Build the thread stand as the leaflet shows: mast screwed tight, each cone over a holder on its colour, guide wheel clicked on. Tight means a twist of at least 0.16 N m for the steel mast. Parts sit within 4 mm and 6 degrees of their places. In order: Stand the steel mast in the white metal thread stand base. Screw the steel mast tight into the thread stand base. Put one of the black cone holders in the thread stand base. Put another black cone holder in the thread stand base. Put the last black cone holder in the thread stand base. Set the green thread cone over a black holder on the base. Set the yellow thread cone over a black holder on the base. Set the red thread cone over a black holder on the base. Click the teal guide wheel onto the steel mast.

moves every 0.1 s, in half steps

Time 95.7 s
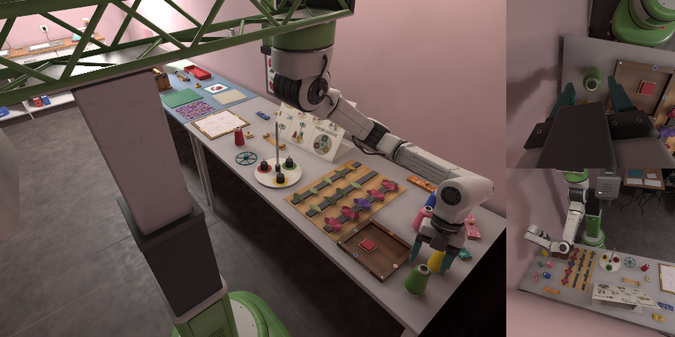C537 R608681363485597480419499558063e590626454

R502568504
R502560501
R500546500e491510498
R500528500
hold
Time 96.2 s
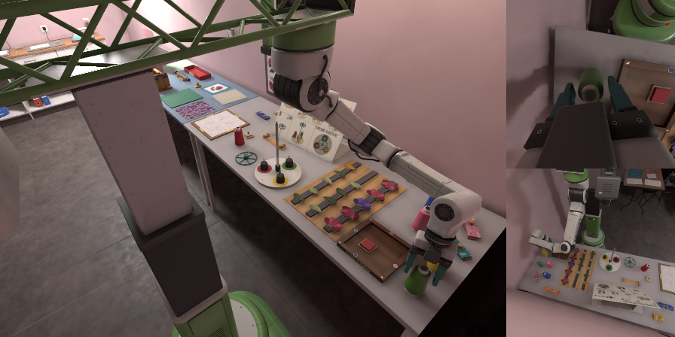C537 R609693364485597480418499558063e587630452

hold
hold
R500500500
R500500500500500500478
hold
R500500500
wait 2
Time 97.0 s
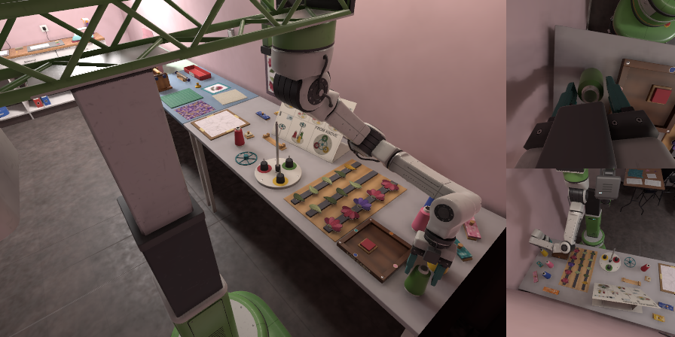C537 R608693364485597480419499558052e587630452

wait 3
R500500500500500500493
R500500500500500500504
hold
hold
R500474500
R499446502
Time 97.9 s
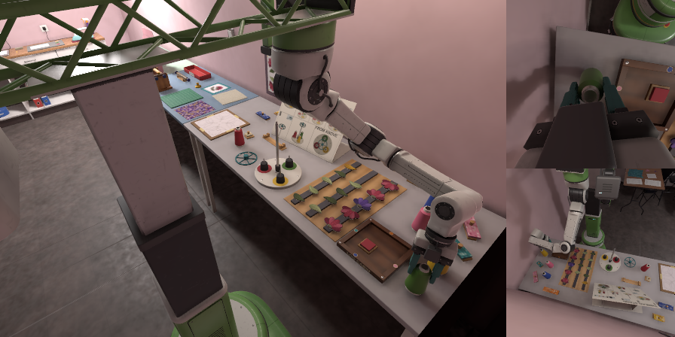C537 R609690364485597479419500558045e587630453

R496420510
R493408523
R486412549
R479428572500500500500
R474448591e463478582
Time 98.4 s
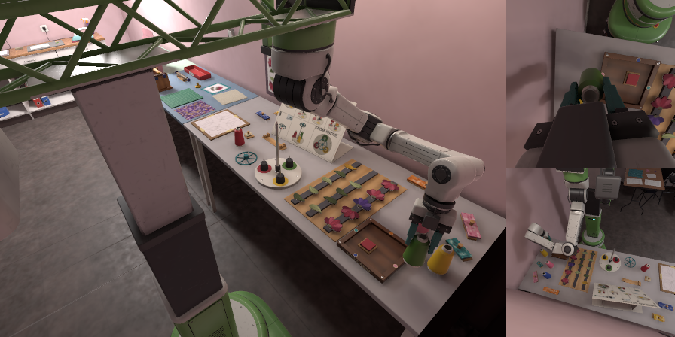C537 R605669376486597479418500558045e587623463

R470464598e451478587
R469476603
R470484604
R469490606
R468494607
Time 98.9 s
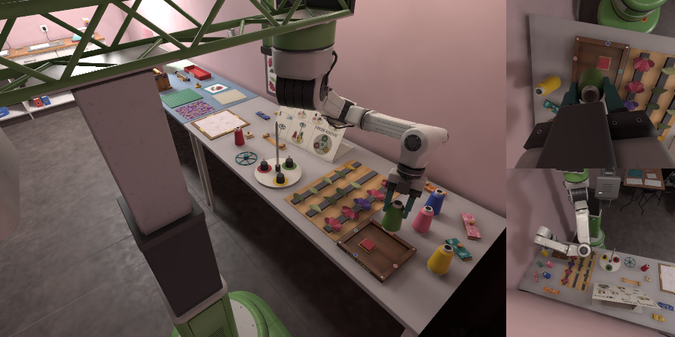C537 R597664403486597479418500558045e570618486

R468496607
R466498606
R465498604
R463498603
R459498602
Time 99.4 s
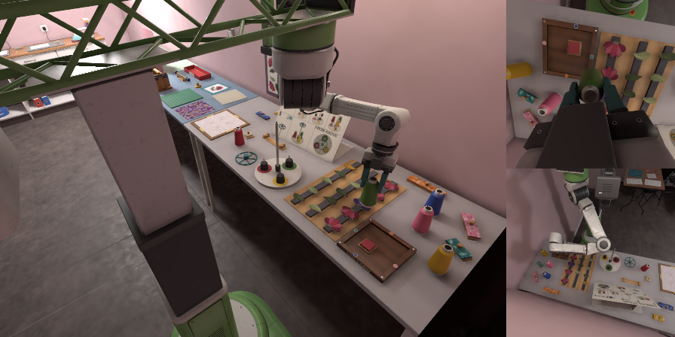C537 R588663431485597479418500558045e543610502

R457498601
R454498601
R451498598
R449498598
R447498597
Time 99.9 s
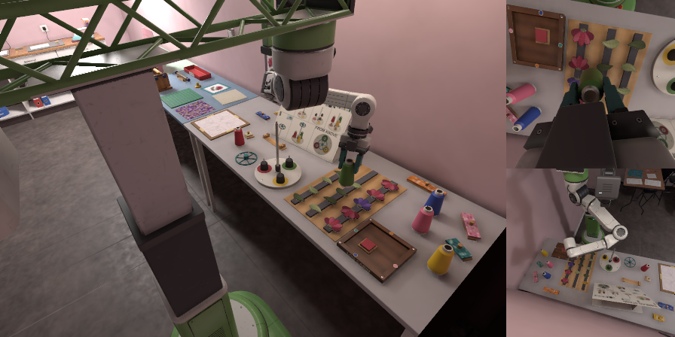C537 R575663457485597479418500558045e514599508

R446498596
R443498593
R441498592500500500500
R438498592
R435498589e429462478
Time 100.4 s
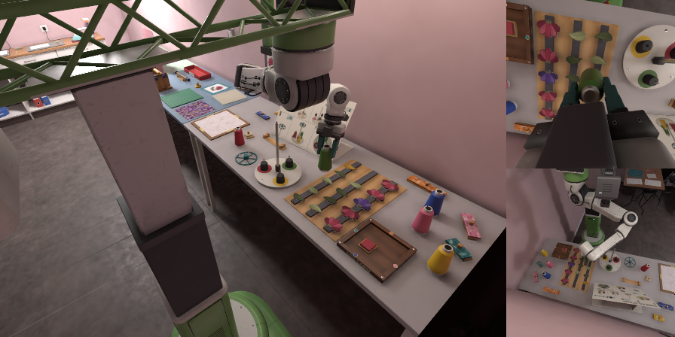C537 R559663481485597479418500558045e490589504

R435498589e435462477
R434498588e442468476
R434500588e447474475
R433502585e460478479
R435504587e466482481
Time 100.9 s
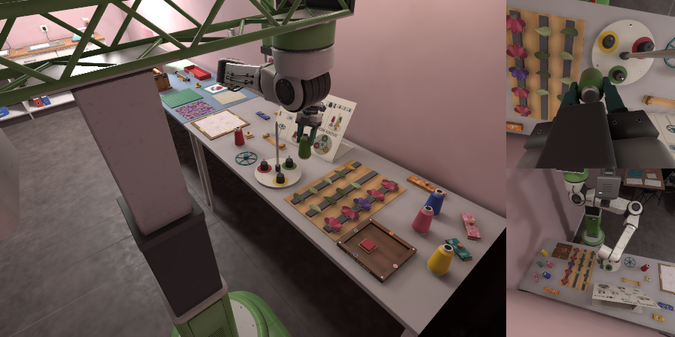C537 R542663505485597479418500558045e475581498

R435510587e472488483
R436516582e484498488
R450524563e491506492
R466532542e498514496
R484530521
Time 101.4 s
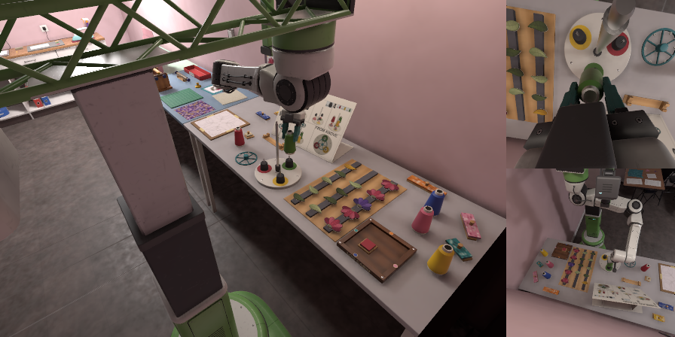C537 R529669521485597479418500558045e471581495

R496522507
R501510498
hold
R500500500
hold
hold
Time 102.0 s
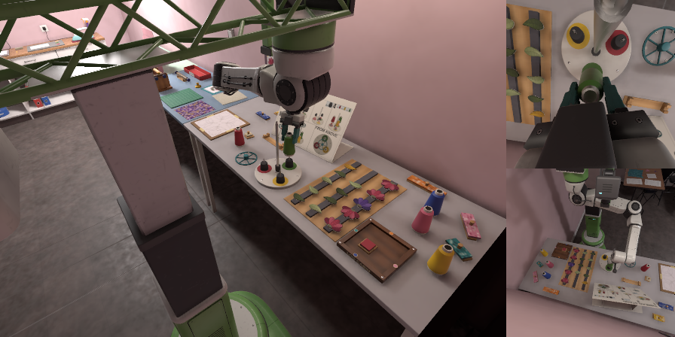C537 R529672522485597479418500558045e472583495

R500514500
R500534500
R500552500
R501558498
R501556498
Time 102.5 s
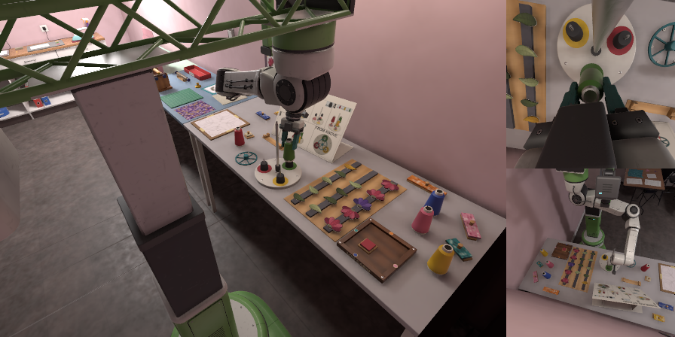C537 R529681522485597479418500558045e474590495

R502548501
R500534500e510516501
R498520499e506504502
R500508500e503504500
Re500500500
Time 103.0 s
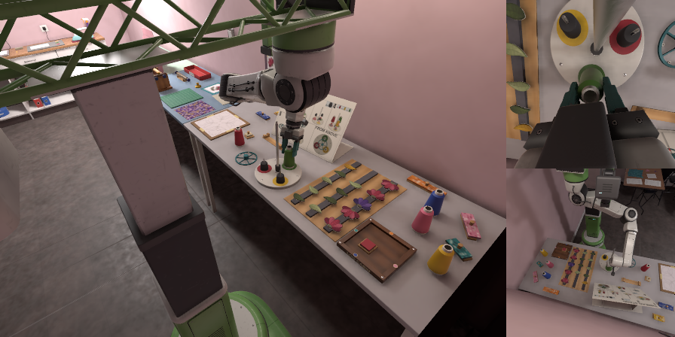C537 R529690522485597479418500558045e476594495

hold
hold
hold
R500500500500500500518
hold
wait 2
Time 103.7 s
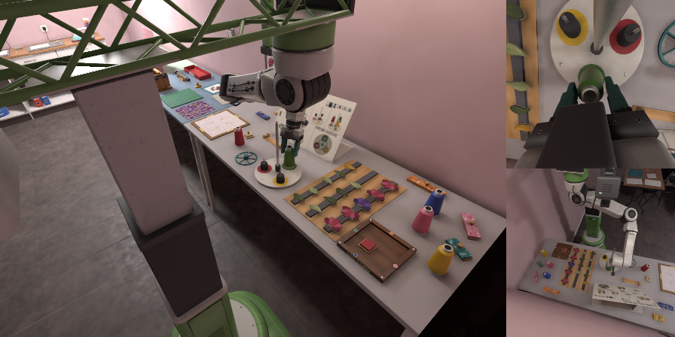C537 R529690522485597479418500558058e476594495

hold
hold
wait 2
R501472498
R503446497500502500500
R516430485503508497500
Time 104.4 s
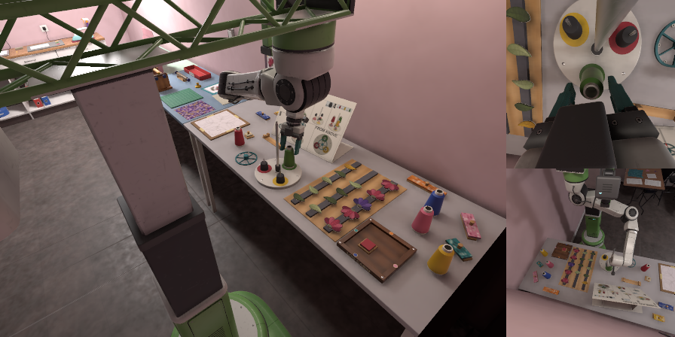C537 R529684522485597480419500558063e475591495

R535430469508516494500
R556446448509522492500
R572468436508524491500
R582484428508524491500e525496520
R583488424509522489500
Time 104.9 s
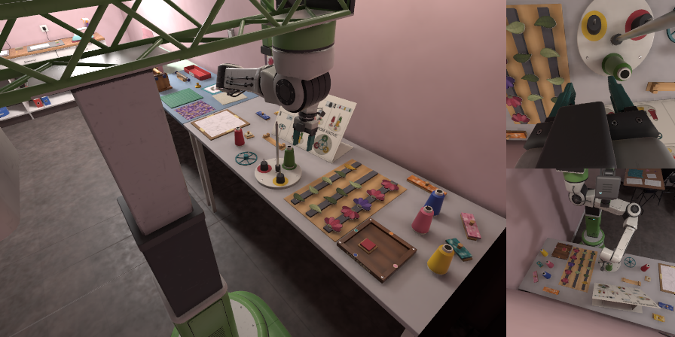C537 R544672508489599489431500572063e476585497

R583492424509522489500
R583494424506522490500
R584496422506524490500
R583498421508524488500
R583498421508524488500
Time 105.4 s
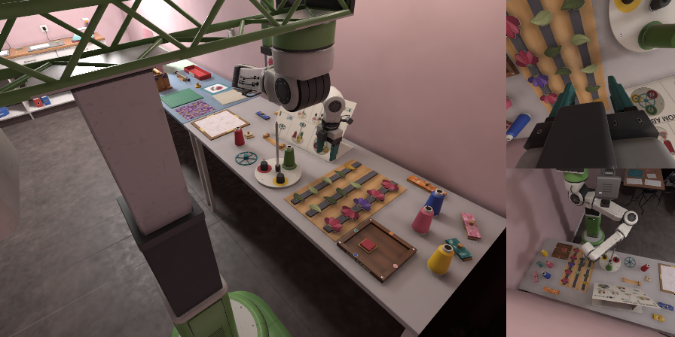C537 R566671488497600499448500585063e490590504

R581496419505522488500
R578496417505522488500
R575496414506524487500
R572496412506524487500e591538505
R570496410503522487500e593542497
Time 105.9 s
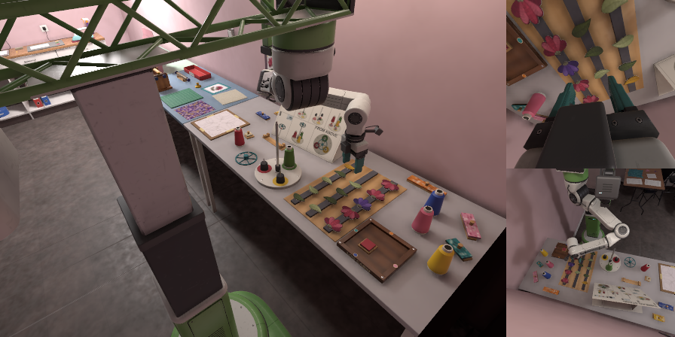C537 R585670468507600503465500594063e513599508

R567496408503522487500e597540492
R566496406503524487500e601538487
R564496405502524486500
R560498404501524487500
R558496400501524487500
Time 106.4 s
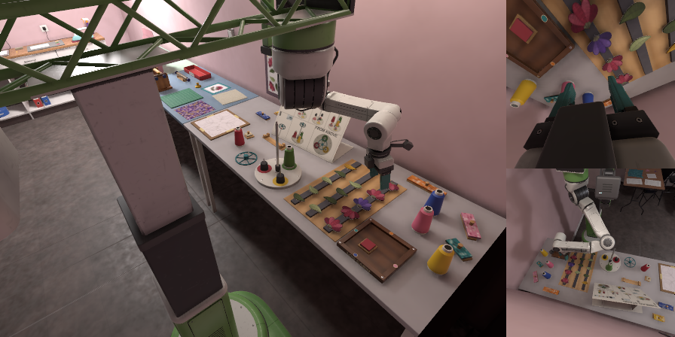C537 R604670441521598503487500599063e540608504

R557496398502522486500e598534458
R554496399500522484500e590534451
R553496397499524486500e587528449
R551496396499524486500e586522445
R550498395499524486500e580520439
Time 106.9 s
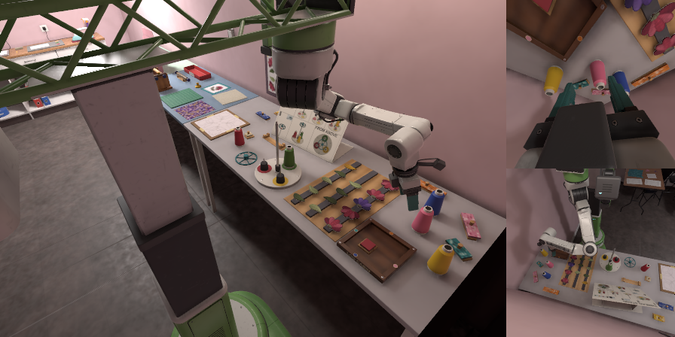C537 R617669417531595498507500600063e565616491

R547500395498522487500
R548502396496522486500
R548506396496524486500
R547512400496524486500
R536522420496518489500e535518448
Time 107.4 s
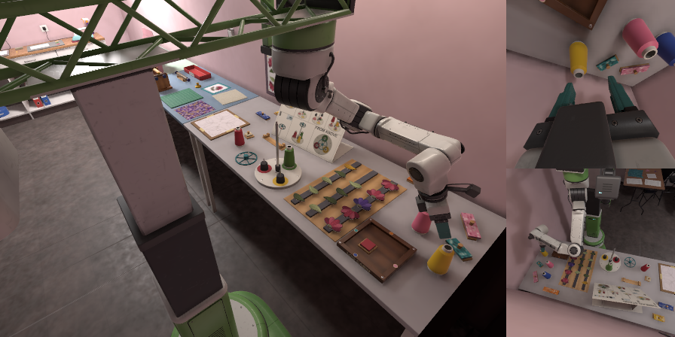C537 R631670386542590487529500596063e583619474

R525530444497512492500e514520462
R512530474
R504522493
R500512500
hold
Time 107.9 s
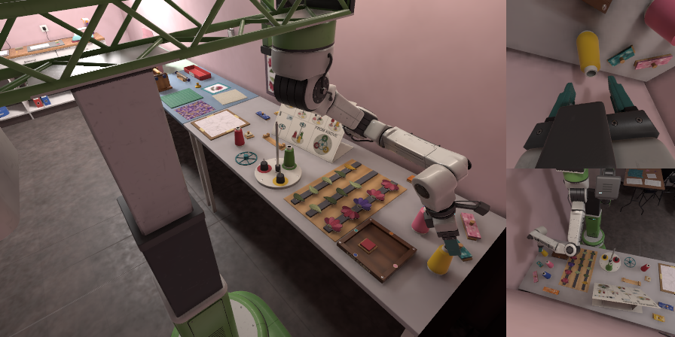C537 R634676379544588484534500594063e585622468

hold
hold
R500528506
R501556508500502500500
R500568506
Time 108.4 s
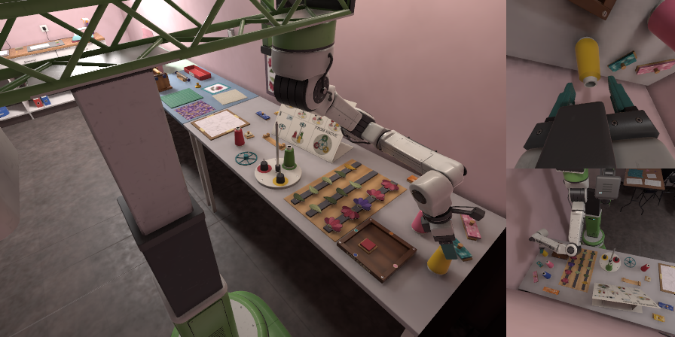C537 R635684380544588484535500594063e583624468

R499562502
R497546500
R500526500
R500510500
hold
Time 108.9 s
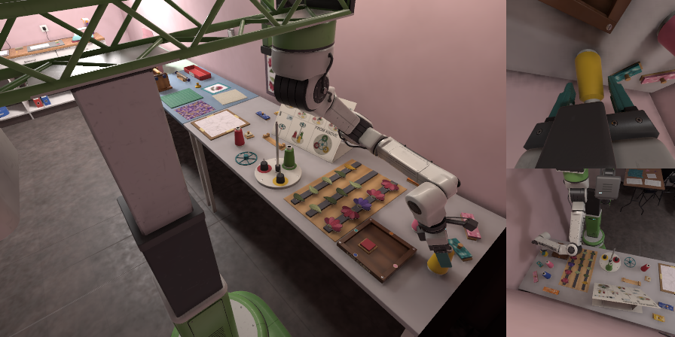C537 R634693380544588484535500594063e581627467

R500500500
hold
hold
R500500500500500500477
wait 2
R500500500
hold
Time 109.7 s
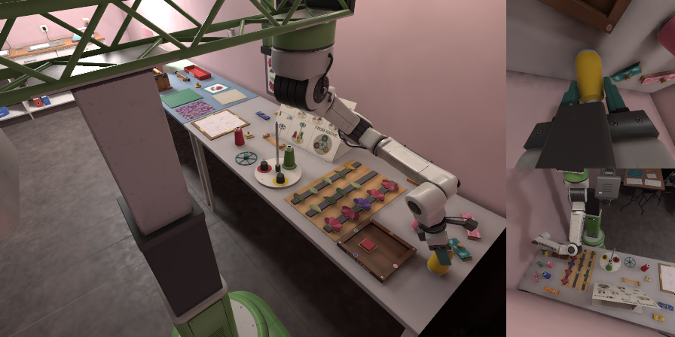C537 R634693380544588483535500594047e581627467

hold
hold
R500500500500500500492
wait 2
R500472500500498500500e500498503
R498444506500496500500e504490511
R488432532500490500500e492482530
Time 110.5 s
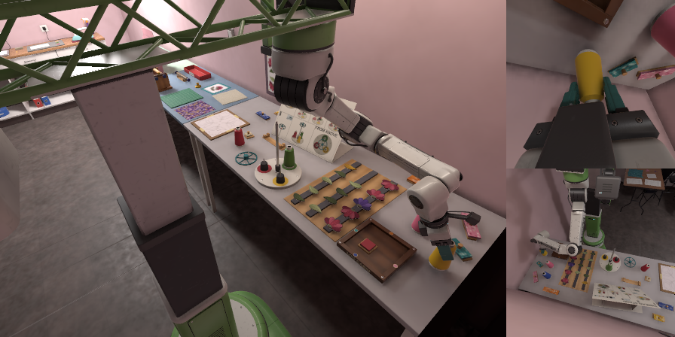C537 R634686381544588484533500594046e581626468

R477438562500484500500e474480551
R466452587500480500500e452480567
R460468600500478500500e436482574
R458480609500478500500e426478576
R458484609502478501500e420474573
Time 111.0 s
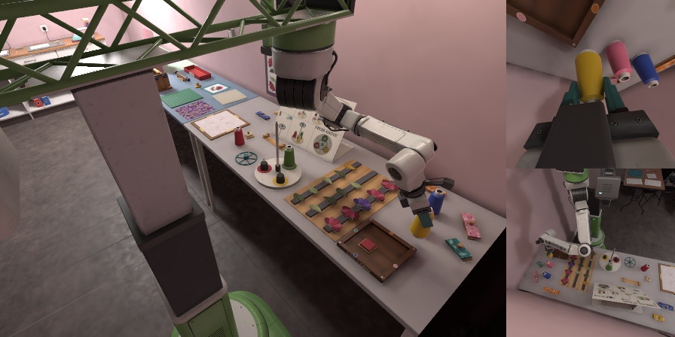C537 R625676406547588493515500599046e568621485

R458486609502480501500e414470568
R455488609502478501500
R452490610500478500500
R450490605500478500500e399458552
R445490603500478500500e392458544
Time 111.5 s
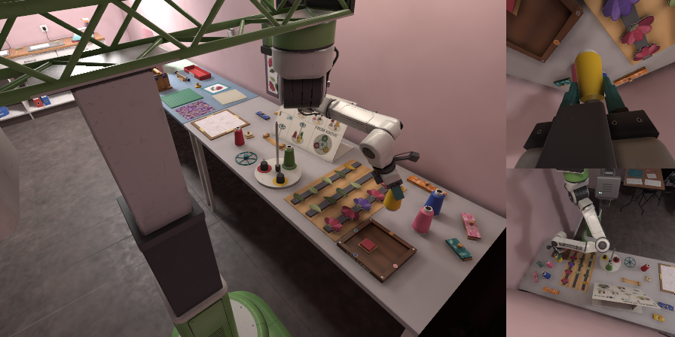C537 R612673434547588502496500600046e543611502

R440488599500480500500e391452537
R434488597500480500500e387448529
R430488593502478501500e387446520
R424488587502478501500e383446509
R418488582500478500500e378440500
